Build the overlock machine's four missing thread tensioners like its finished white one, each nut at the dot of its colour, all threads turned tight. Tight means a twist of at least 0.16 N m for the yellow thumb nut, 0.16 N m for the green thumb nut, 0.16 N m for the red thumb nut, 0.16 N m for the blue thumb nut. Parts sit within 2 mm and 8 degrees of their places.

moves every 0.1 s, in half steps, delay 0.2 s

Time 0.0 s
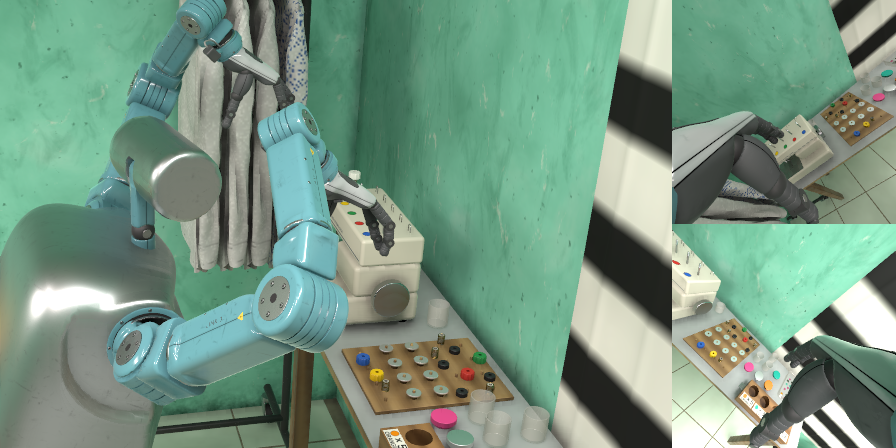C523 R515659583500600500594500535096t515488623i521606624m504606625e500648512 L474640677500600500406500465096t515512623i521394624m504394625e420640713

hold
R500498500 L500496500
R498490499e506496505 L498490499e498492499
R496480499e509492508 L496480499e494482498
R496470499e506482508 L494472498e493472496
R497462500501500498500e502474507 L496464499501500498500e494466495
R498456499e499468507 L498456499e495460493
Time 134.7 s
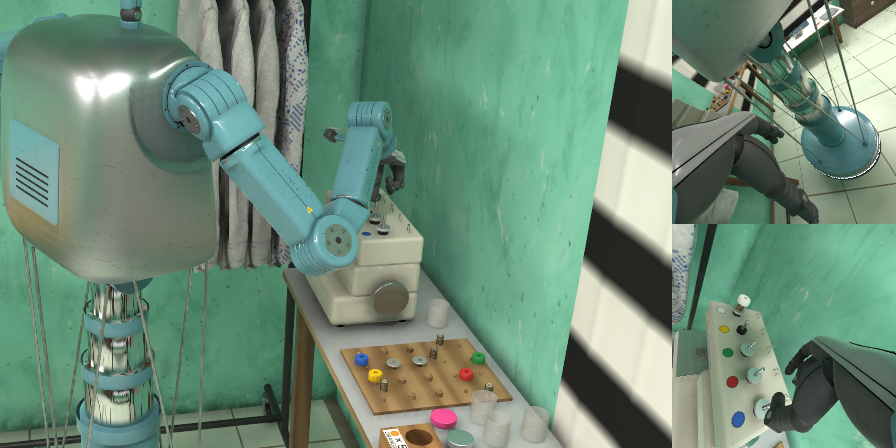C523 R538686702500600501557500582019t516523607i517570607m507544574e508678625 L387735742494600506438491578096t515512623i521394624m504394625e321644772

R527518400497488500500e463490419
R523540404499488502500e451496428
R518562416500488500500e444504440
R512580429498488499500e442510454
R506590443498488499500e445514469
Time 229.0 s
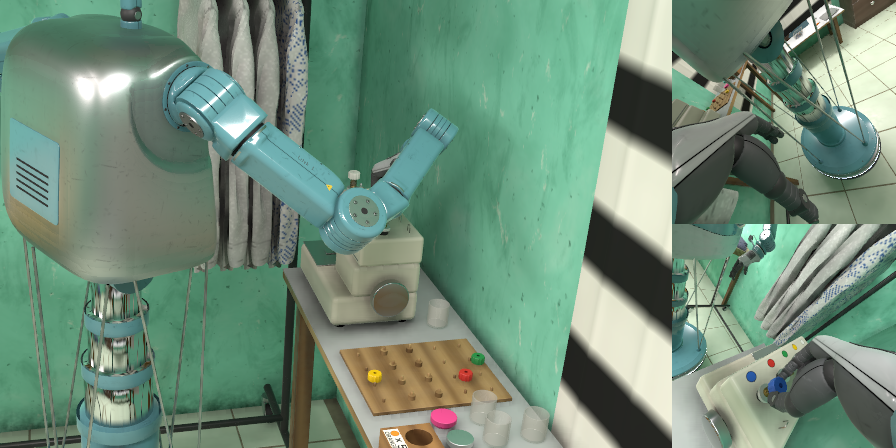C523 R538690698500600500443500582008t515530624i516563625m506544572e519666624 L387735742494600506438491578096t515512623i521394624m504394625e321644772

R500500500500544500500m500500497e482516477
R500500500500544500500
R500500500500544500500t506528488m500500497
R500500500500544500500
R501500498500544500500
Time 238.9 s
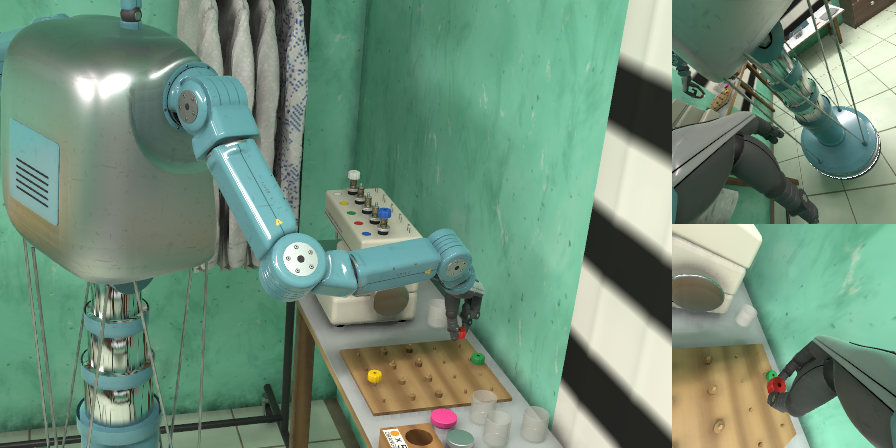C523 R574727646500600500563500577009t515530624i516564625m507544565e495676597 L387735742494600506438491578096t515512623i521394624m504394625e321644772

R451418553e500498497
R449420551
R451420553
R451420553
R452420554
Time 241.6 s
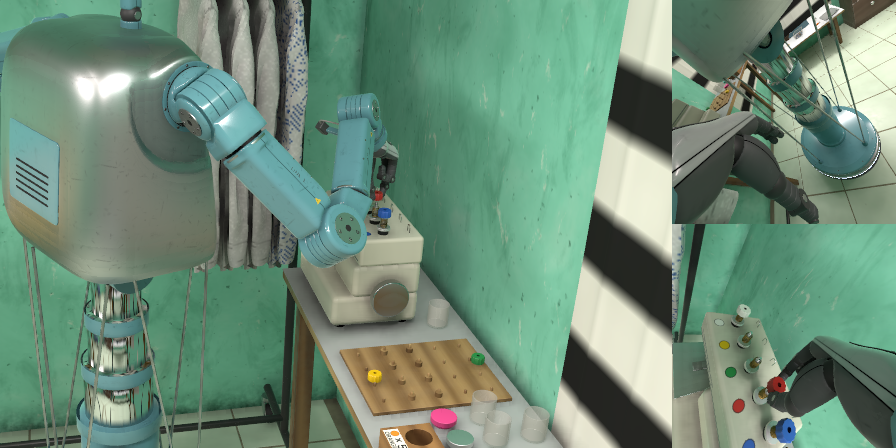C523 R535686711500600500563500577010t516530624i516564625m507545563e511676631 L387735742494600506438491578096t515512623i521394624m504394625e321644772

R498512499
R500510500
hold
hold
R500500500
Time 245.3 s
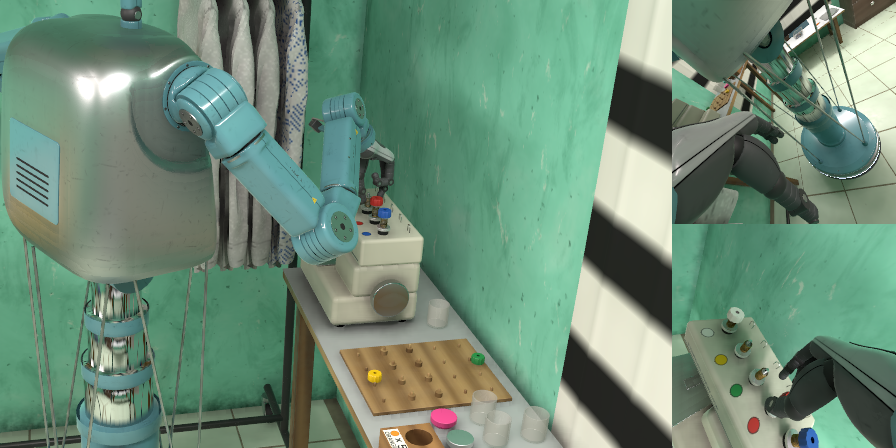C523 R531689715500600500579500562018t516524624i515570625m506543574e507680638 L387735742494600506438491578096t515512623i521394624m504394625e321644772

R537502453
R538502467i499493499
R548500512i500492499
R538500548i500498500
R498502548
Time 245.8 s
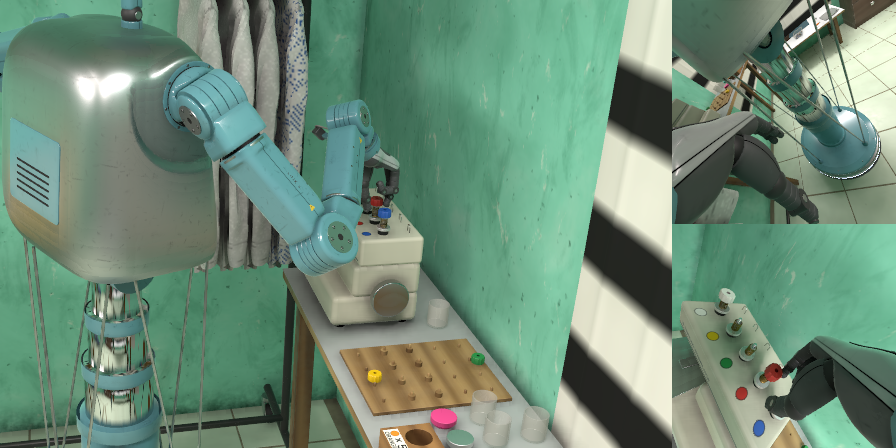C523 R535689705500600500579500562019t515524624i515571625m506543574e508679628 L388735741494600506438491578096t515512623i521394624m504394625e321644772

R469500540
R465498544t506503500
R464500530t509506500
R451502487t507509499
R462502452t502503500
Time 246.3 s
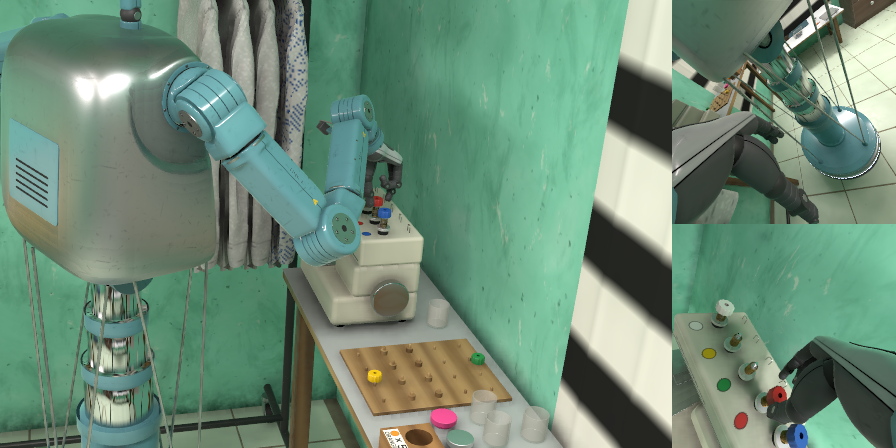C523 R535689715499600500579501562024t511517625i515570625m506543574e509678639 L387735741494600506438491578096t515512623i521394624m504394625e321644772

R502498452t499500500
R531500460
R537502453
R538502467i499493499
R548500512i499492499
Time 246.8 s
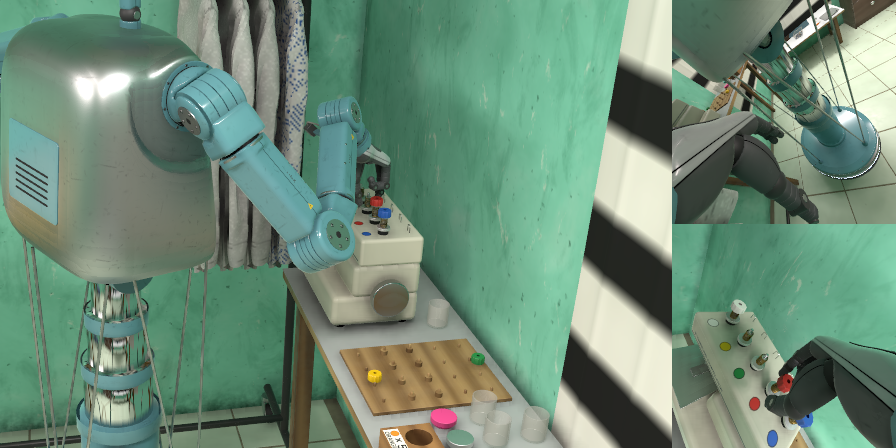C523 R531689710500600501578500562020t516524624i517576626m506543574e507680632 L387735742494600506438492578096t515512623i521394624m504394625e321644772

R538498548i499498499
R498500548
R471500538i500501500
R465500544
R463500532t508506500
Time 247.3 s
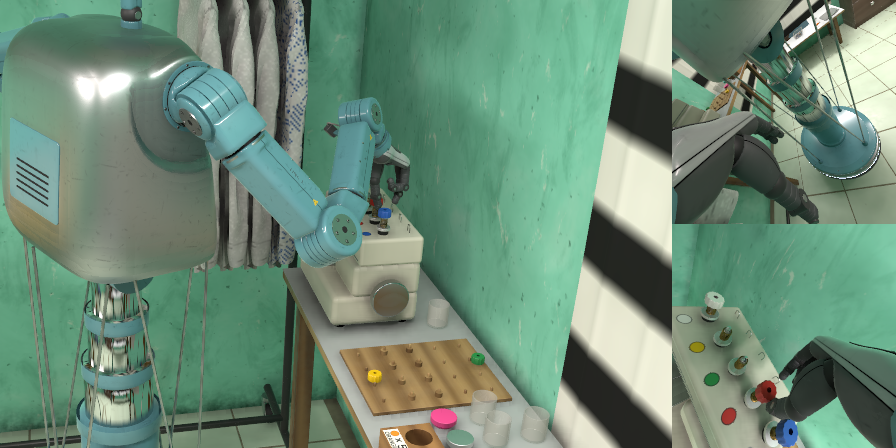C523 R539689711499600499579501561020t510521624i515569625m506543574e509678635 L388735742494600506438491578096t515512623i521394624m504394625e321644772

R451500487t507509499
R462500452t502503500e490510455
R503500450t499500500e503498453
R531500460
R537502453
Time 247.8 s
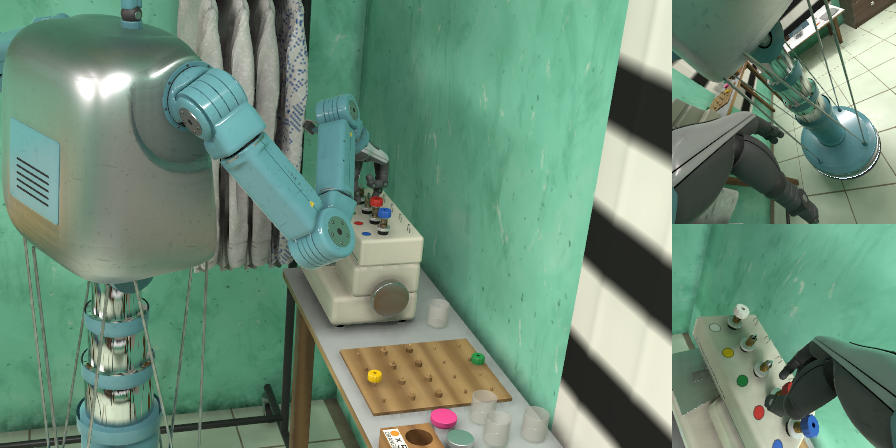C523 R529689712500600500579500561017t517525624i515570625m506543574e506680636 L387735742494600506438491578096t515512623i521394624m504394625e321644772

R538502467i499492499
R549500513i500491499
R538500548i500497500
R496502549i499500500
R468500538i500501500
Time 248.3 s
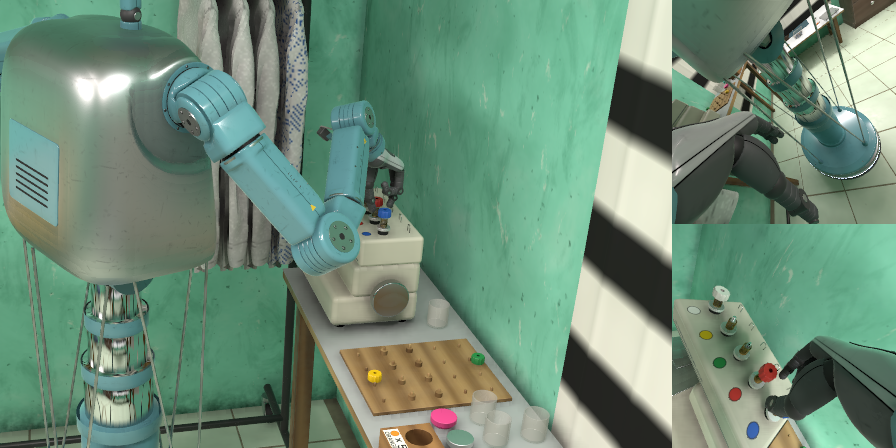C523 R538689706500600500579500561017t515524624i515569625m506543574e509678630 L387735741494600506438491578096t515512623i521394624m504394625e321644772

R465498544i500501500
R464500530t508505500
R451500487t507508499
R463502453t502503500
R503500453t499500500
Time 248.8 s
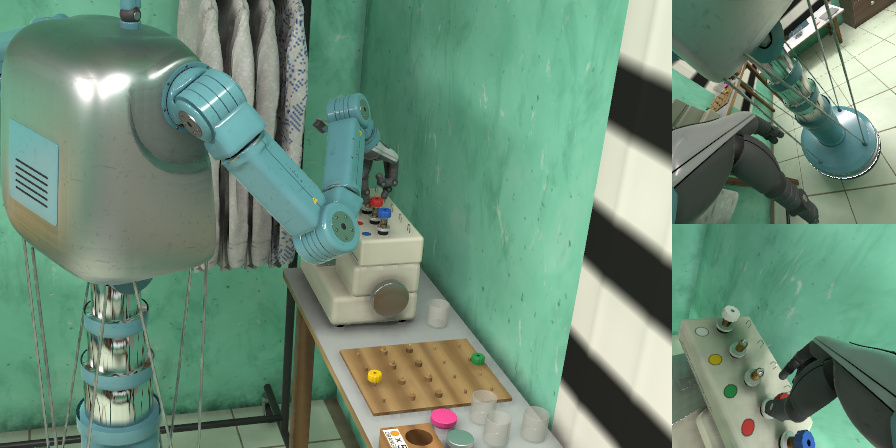C523 R533689717500600500579500562020t514522625i515570625m506543574e508679640 L387735742494600506438491578096t515512623i521394624m504394625e321644772

R531500460
R536502452
R538502467i499493499
R549500513i500491499
R538498548i500497500
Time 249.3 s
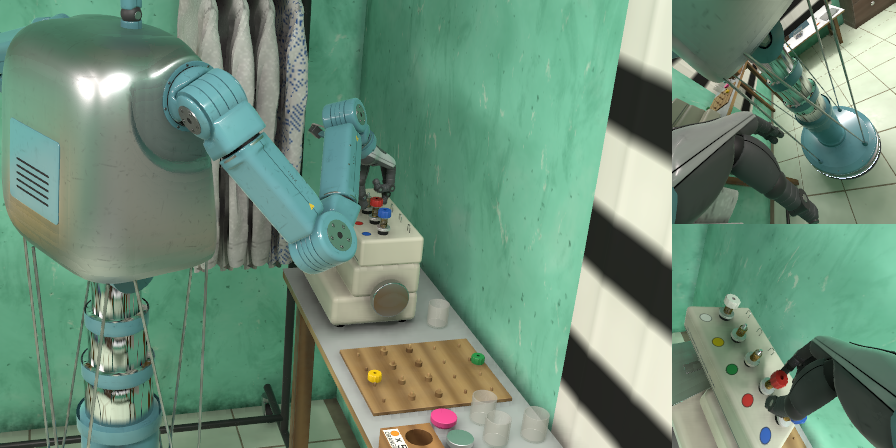C523 R533689707500600500579500562021t515524624i515576626m506543574e507680629 L388735742494600506438492578096t515512623i521394624m504394625e321644772

R497500547i499500500
R469500540i500501500
R465500544t505502500i500501500
R464500530t508506500
R451500487t507509499
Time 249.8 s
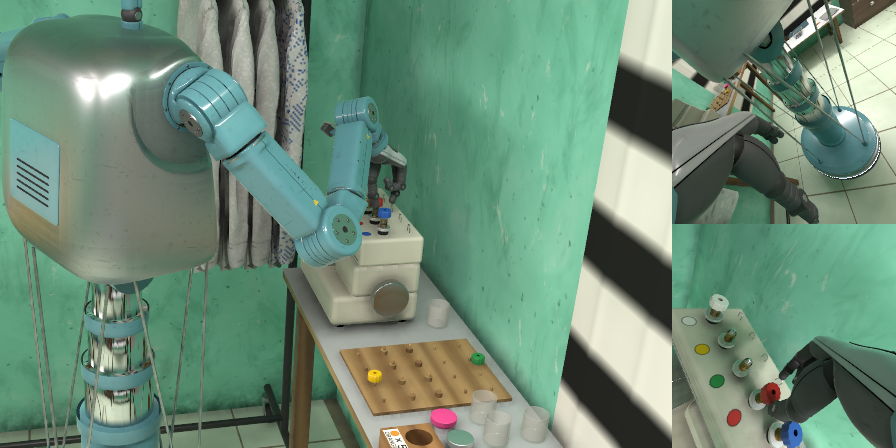C523 R537689713499600499579501561023t508519624i515569625m506543574e509678636 L388735741494600506438491578096t515512623i521394624m504394625e321644772

R461502454t502503500
R502500452t499500500
R531500460
R537502453e510486448
R524502452i499493499
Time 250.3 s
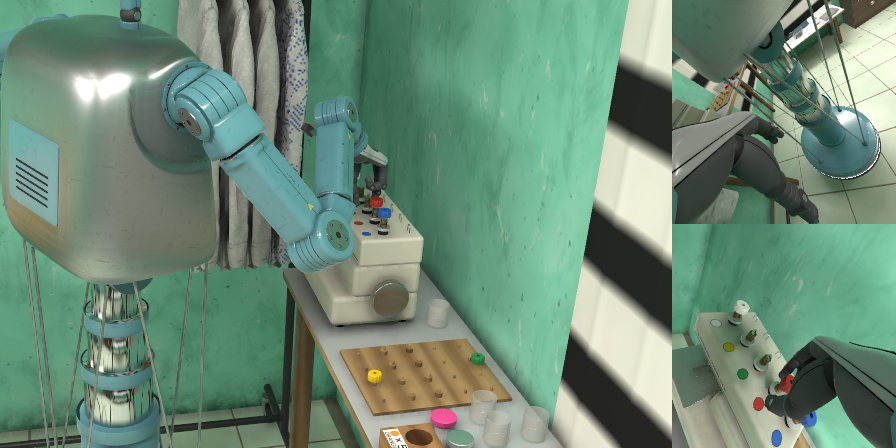C523 R529689711500600501578500562018t516525624i517571626m506543574e506681634 L387735741494600506438491578096t515512623i521394624m504394625e321644772

R508500472i499491499
R501498496i499497499
Ri499500500
Ri500501500
hold
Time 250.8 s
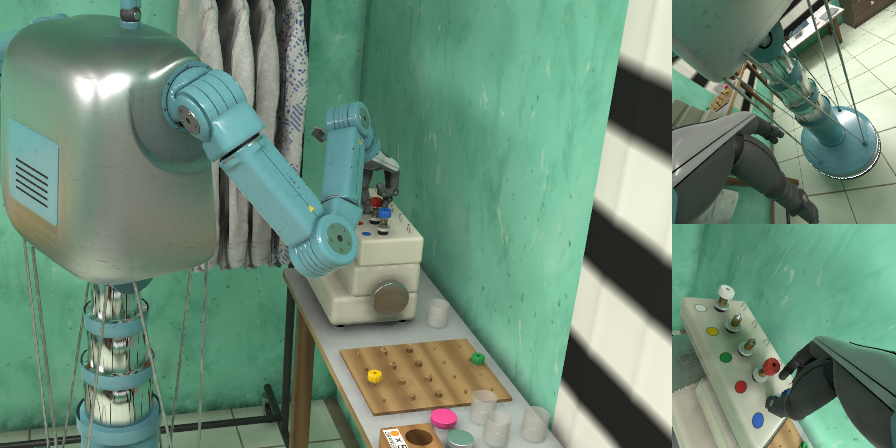C523 R534689703500600500579500562017t515524624i515569625m506543574e507679626 L387735741494600506438491578096t515512623i521394624m504394625e321644772

hold
R529500527
R548500551
R522500552
R478500542
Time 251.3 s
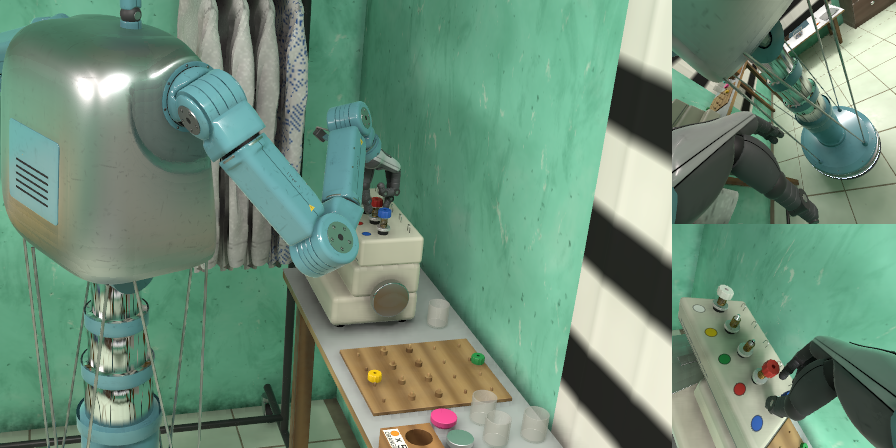C523 R536689705500600500579500561018t515524624i515570625m506543574e508678628 L387735742494600506438491578096t515512623i521394624m504394625e321644772

R464500540
R465500544t508503500
R458500509t509507500
R450500466t505506500
R480500449t500501500
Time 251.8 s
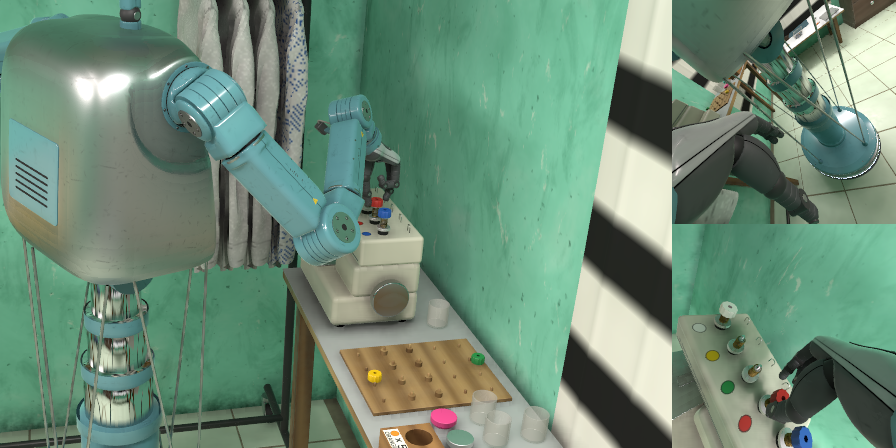C523 R534689716500600500579500562022t513519625i515570625m506543574e509678639 L387735741494600506438491578096t515512623i521394624m504394625e321644772

R520500457
R536502460
R537502453
R543502486i499492499
R550500534
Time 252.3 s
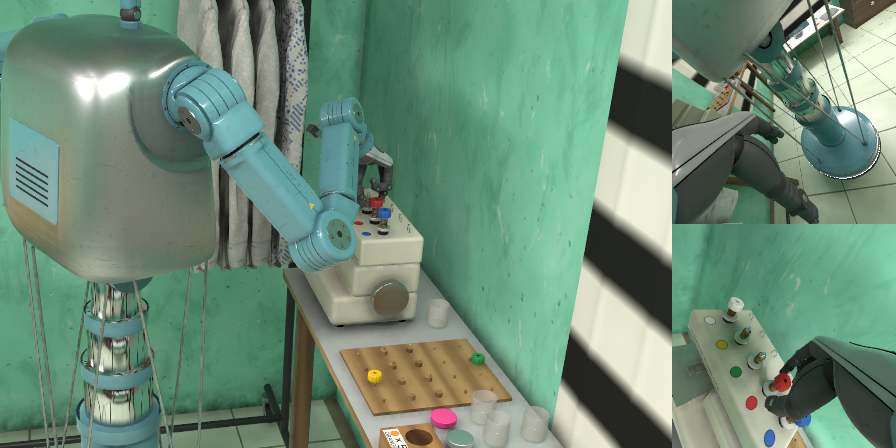C523 R532689708500600500579500562021t516524624i516576626m506543574e507679631 L387735742494600506438492578096t515512623i521394624m504394625e321644772

R519500552i500499500
R480500543
R465498538
R467498543t507504500
R458500512t508507500
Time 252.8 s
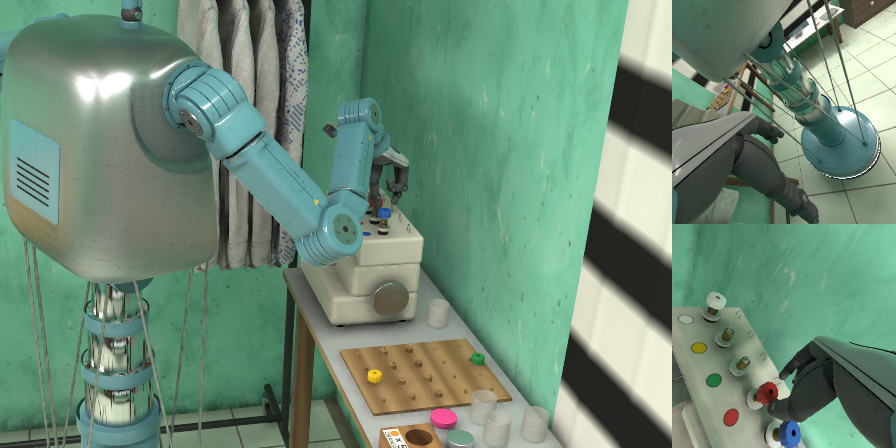C523 R538690712499600499579501561021t509521624i515570625m506543574e509678635 L388735742494600506438491578096t515512623i521394624m504394625e321644772

R450502466t504506499
R478500448t501501500
R520500457t499500500
R536500460
R533502449
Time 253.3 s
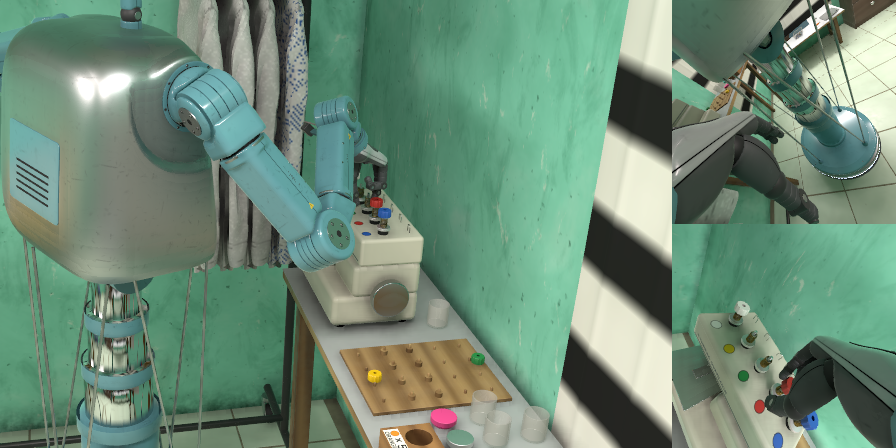C523 R529689711500600501579500562017t517525624i516571626m506543574e506681634 L387735741494600506438491578096t515512623i521394624m504394625e321644772

R514502459i499492499
hold
Ri500499500
hold
hold
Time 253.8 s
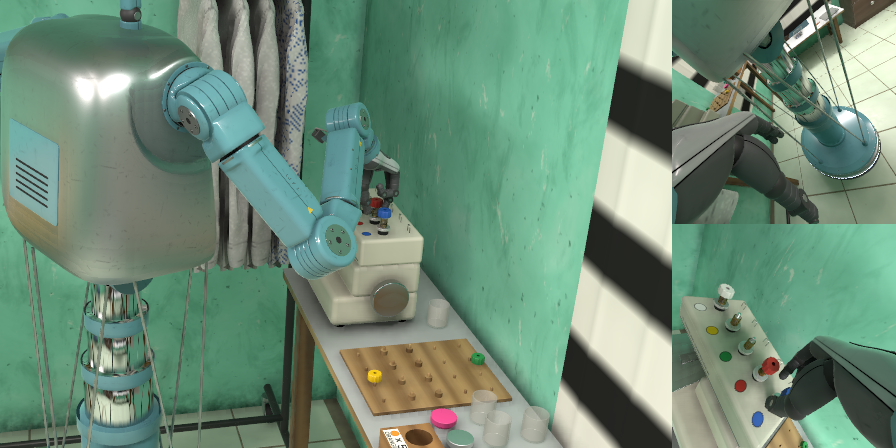C523 R534690703500600500579500562018t515524624i515570625m506543574e507679626 L387735741494600506438491578096t515512623i521394624m504394625e321644772

hold
hold
R529500527
R550500550
R522500552
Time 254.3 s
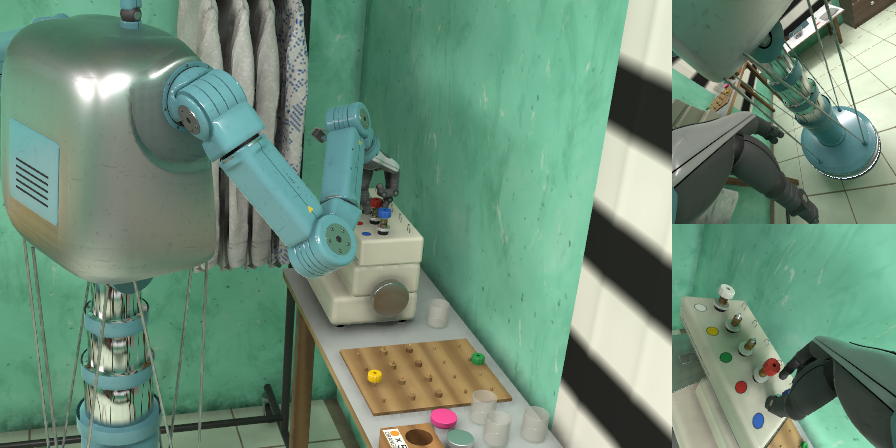C523 R534690703500600500579500561018t515524624i515570625m506543574e507679626 L387735742494600506438491578096t515512623i521394624m504394625e321644772

R478500542
R465498541
R467498543t508503500
R458500509t509507500
R450502466t504506500e487512466
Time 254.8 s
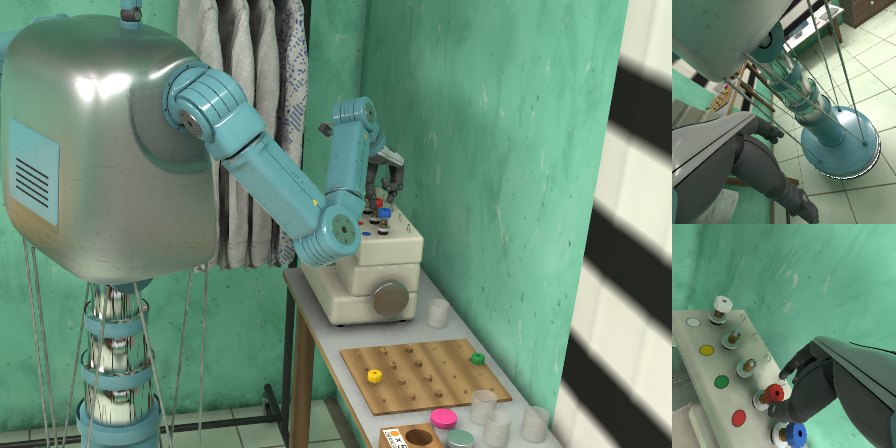C523 R536690714499600499579501562024t509518625i515570625m506543574e509679637 L387735741494600506438491578096t515512623i521394624m504394625e321644772

R480500449t500501500
R520500457t498500500
R536502460t498499500
R534502450
R528500474i499492499
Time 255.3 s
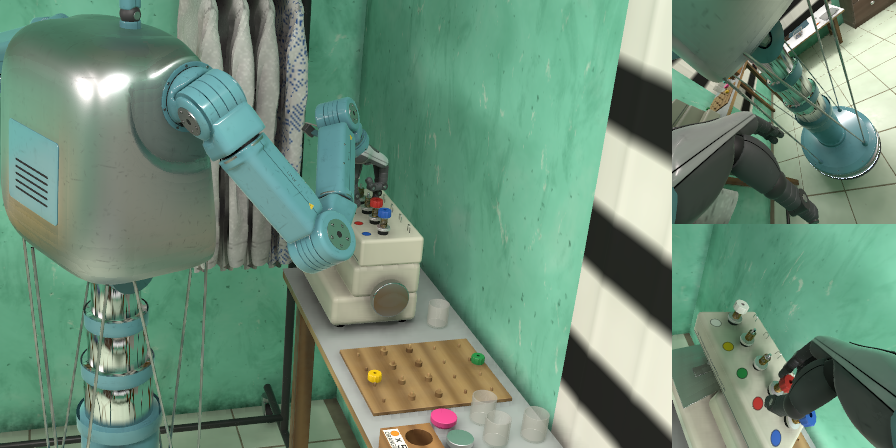C523 R530689710500600501578500562019t516524625i517574626m506543574e507680633 L387735742494600506438491578096t515512623i521394624m504394625e321644772

R525498511i500495499
R506500536i500499500
R486502538500494500500
R483500523500458500500
R492500506500418500500
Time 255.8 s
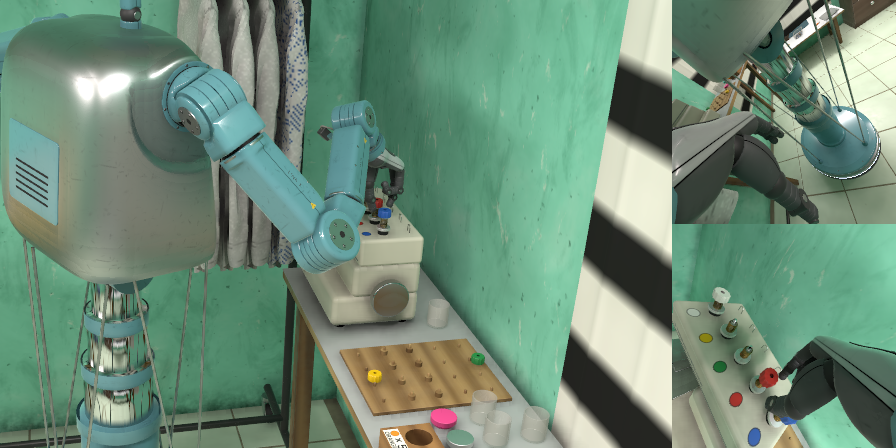C523 R536690708499600500579501562018t515524625i515569625m506543574e508678630 L387735742494600506438491578096t515512623i521394624m504394625e321644772

R500500500500398500500
R503500500502394501500
R503498500502394501500
R501498498502394501500
R501498498502394501500e528472542
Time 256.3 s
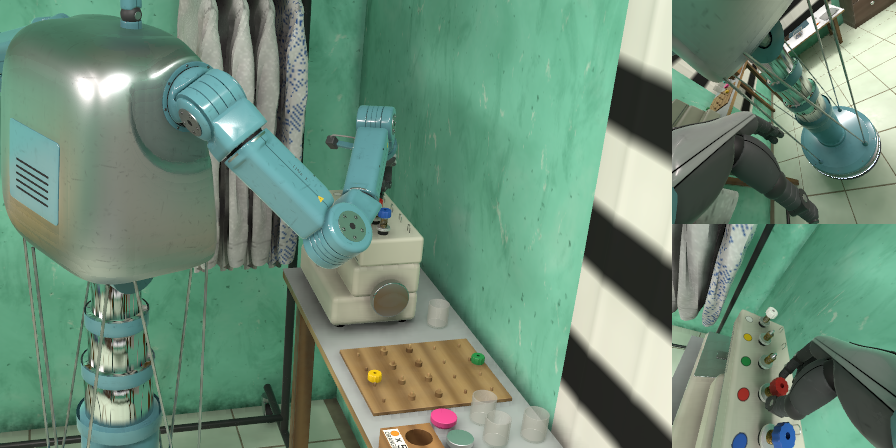C523 R534690711500600499523501597018t515524625i515570626m506543574e514672625 L388735742494600506438491578096t515512623i521394624m504394625e321644772

R502498501502394501500
R499500502502394501500
R499500502501400498500
R500498500501436498500
Re508484515
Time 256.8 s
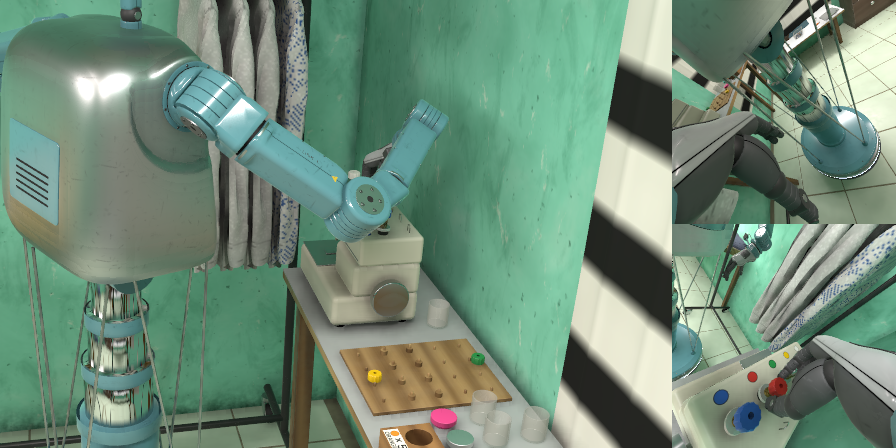C523 R534690711499600499441500581018t515524625i515570626m506543574e521664637 L387735742494600506438491578096t515512623i521394624m504394625e321644772

hold
R500500500500500500500
hold
hold
Rt500506500i500494500
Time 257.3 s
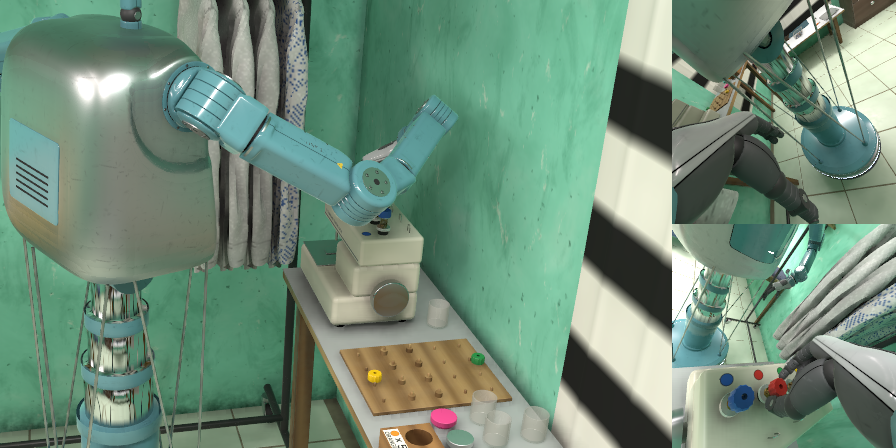C523 R534690711500600500415500553018t515524625i515570626m506543574e523660643 L387735742494600506438491578096t515512623i521394624m504394625e321644772

hold
Rt500506500i500494500
Rt500500499i500494500
Rt501507498i501493498
Rt502519494i503482493m500500497
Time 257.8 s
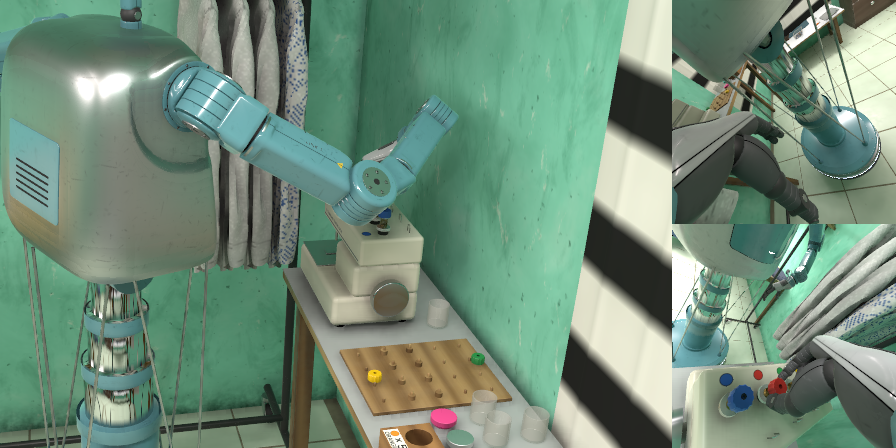C523 R534690711500600500415500553012t515527625i515565626m506543574e523660643 L387735742494600506438491578096t515512623i521394624m504394625e321644772

Rt503530489i505473488
R501500498t503532487i505471487m500500497
R502500501500514500500t503528489i505475489m500500497
R502502501500540500500t503530488i506472487m500500497
R502502501500558500500m500500497
R502502501500564500500m500500497
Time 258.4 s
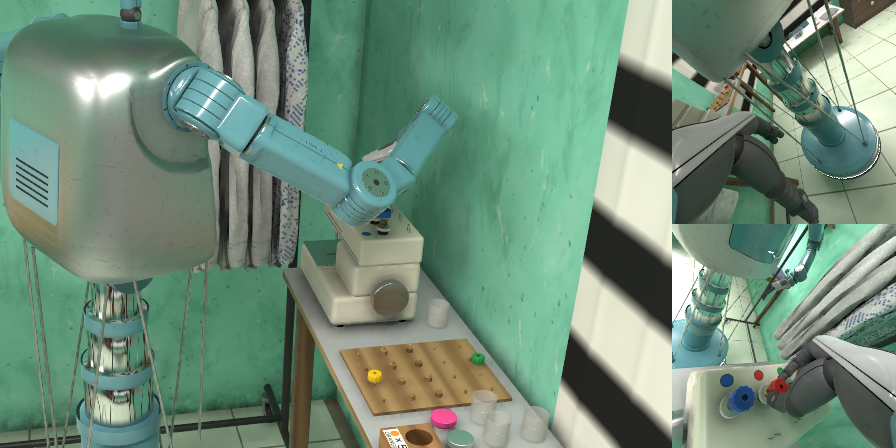C523 R534690711500600500417500556009t516529624i515563625m506544570e523660642 L387735742494600506438491578096t515512623i521394624m504394625e321644772

R503502503500562500500i505472488m500500497
R504502501500556500500
R504502501500550500500m500500497
R503502500501548498500
R503502500501548498500
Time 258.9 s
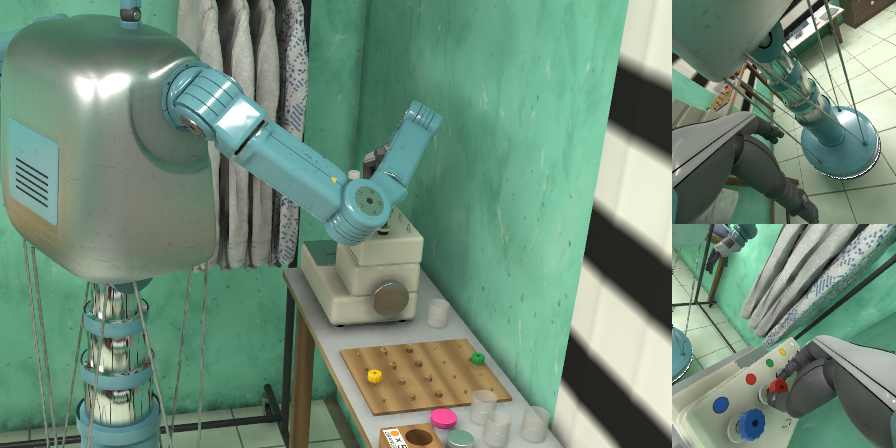C523 R534690711500600499455500589009t515530624i517562625m506544566e520665630 L387735742494600506438491578096t515512623i521394624m504394625e321644772

R504502501500550500500m500501499
R504502501500550500500
R506502500500550500500t509530488m500501499
R504502498500548500500
R501500498500548500500
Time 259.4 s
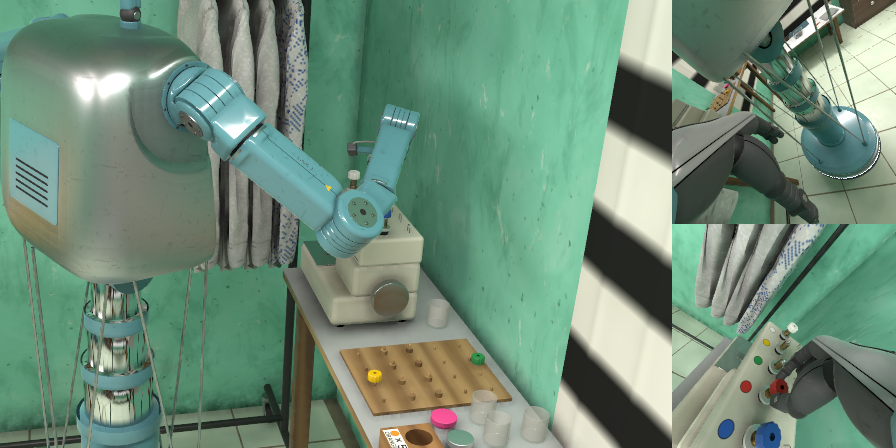C523 R534690711500600500496500600009t511530624i518562625m506544563e518667624 L387735742494600506438491578096t515512623i521394624m504394625e321644772

R501500498500548500500t511529488
R501502498500548500500
R501502498500548500500t513529488
R501500498498548499500
R500500500498548499500
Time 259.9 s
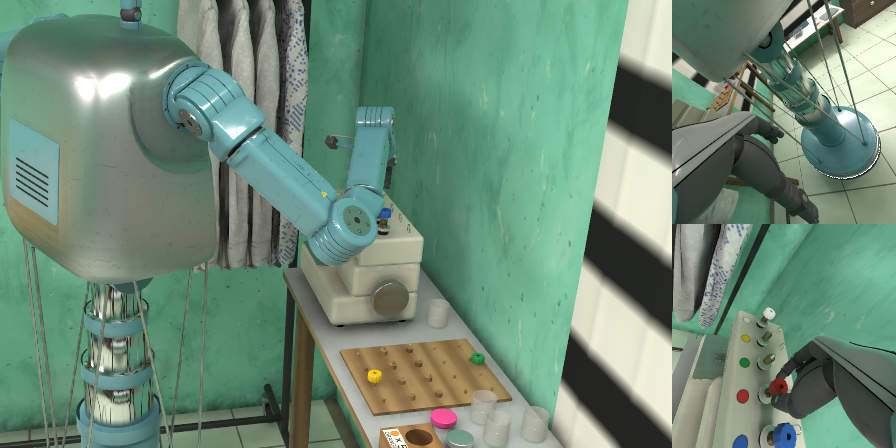C523 R534690711499600500535500594008t510531623i518562625m506545563e515671623 L387735742494600506438491578096t515512623i521394624m504394625e321644772

R500500500500548500500
R498500499500548500500t514529488
R498502499499548502500
R500500500499542502500
R498500499500530500500t515529488i502472487
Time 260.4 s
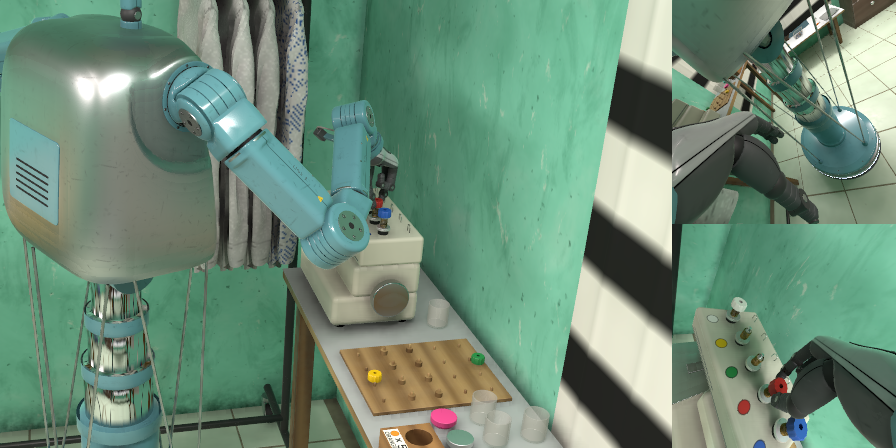C523 R534690711500600501574500568008t511531623i519562625m506545563e512675629 L387735742494600506438491578096t515512623i521394624m504394625e321644772

R498500499498520499500
R498500499500516500500t516529488
R498500499500516500500
R498500499499516502500t517530488i503473488
R500500500500496500500
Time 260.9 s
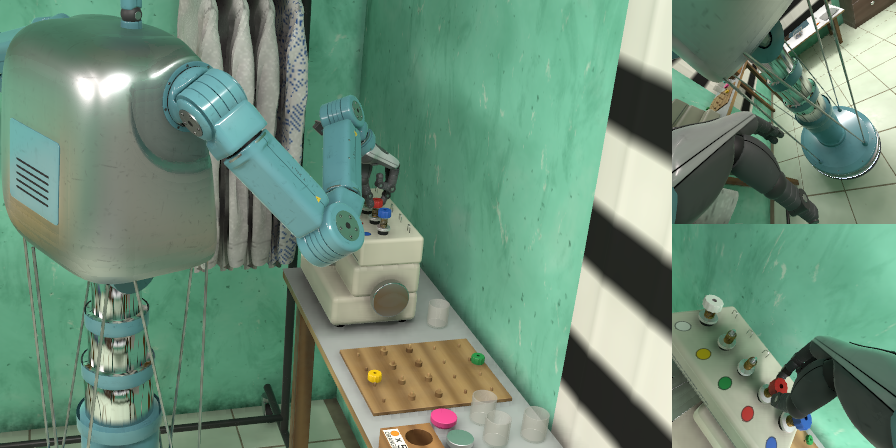C523 R534690711500600501588500547008t511531623i518562625m506545563e510677635 L388735742494600506438491578096t515512623i521394624m504394625e321644772

hold
hold
hold
hold
Rt510519494i502484494
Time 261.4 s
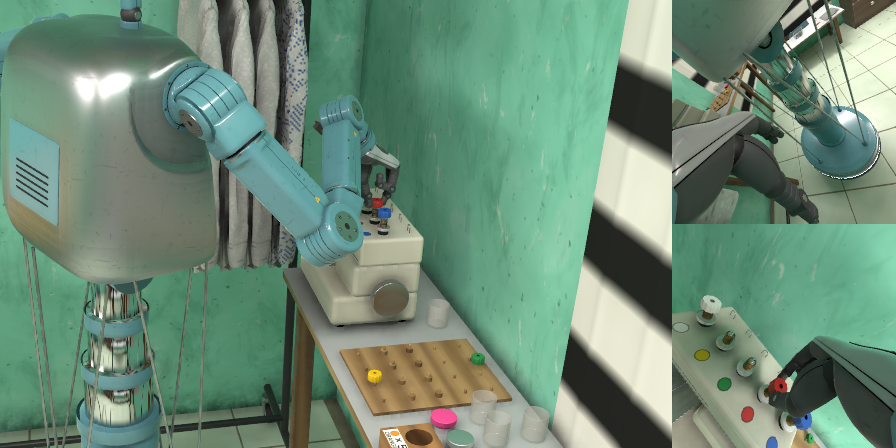C523 R534690711500600501589499546009t513530624i516562625m506545563e510677635 L387735742494600506438491578096t515512623i521394624m504394625e321644772

Rt502503499i500497499
Rt500499500i500501500
Rt500498500i500501500
Rt501498500i500501500
Rt501498500i500502500
Rt502495500i500505500m500499503
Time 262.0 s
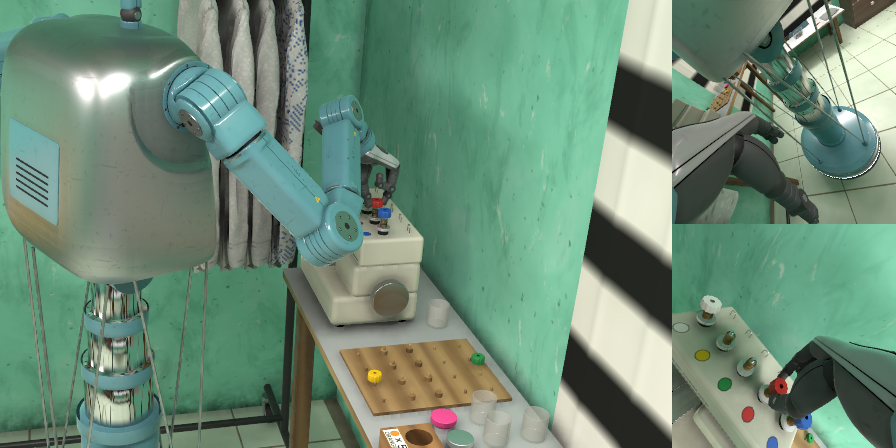C523 R534690711500600501589500546012t513528624i516565625m506545563e510677635 L387735742494600506438491578096t515512623i521394624m504394625e321644772

Rt501496500i499506500m500499506
Rt501498500i499503500
Rm500500506
R500490500500494500500m500500506
R500466497497478500500
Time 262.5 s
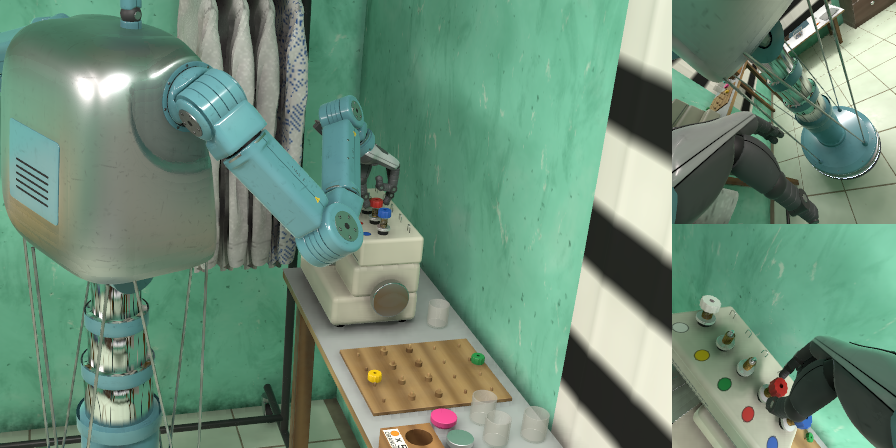C523 R534690711500600501589500546019t514524624i515571625m506544568e510677635 L387735742494600506438491578096t515512623i521394624m504394625e321644772

R506448484497470500500
R516450450500476500500
R524464421500486500500m500500501
R529480404500492500500
R531490401500494500500
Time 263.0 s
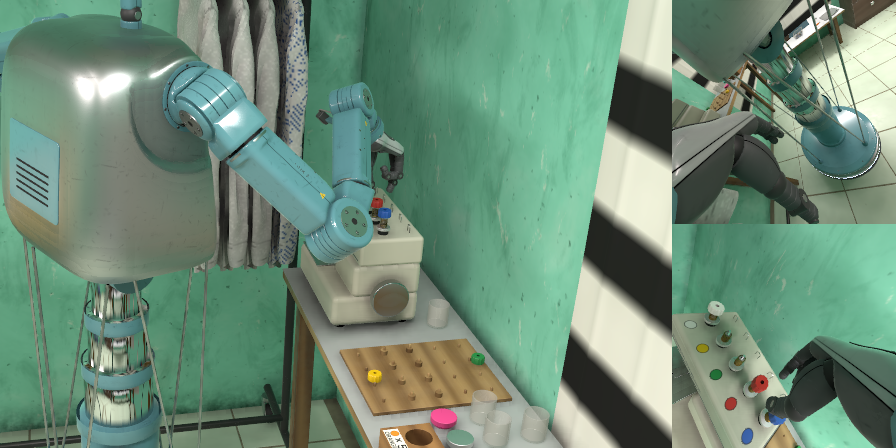C523 R536681704500600500580500560019t514524624i515570625m506544573e514673631 L387735742494600506438491578096t515512623i521394624m504394625e321644772

R533496399500494500500
R536506405499494502500
R543524411499494502500
R550544425498494499500
R555562441498494499500
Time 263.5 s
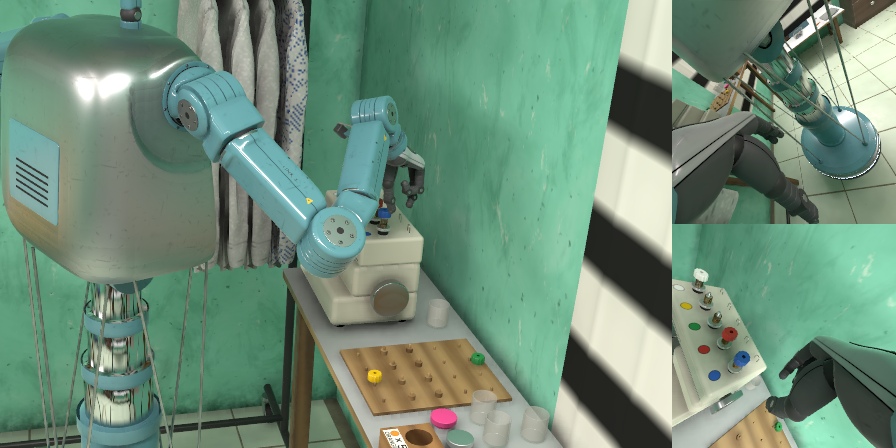C523 R545680679500600500576500565018t514524624i515570625m506544574e510667604 L387735742494600506438491578096t515512623i521394624m504394625e321644772

R557574457500494500500
R557582467500494500500
R554586473498494499500
R555588475498494499500
R555588475501494498500
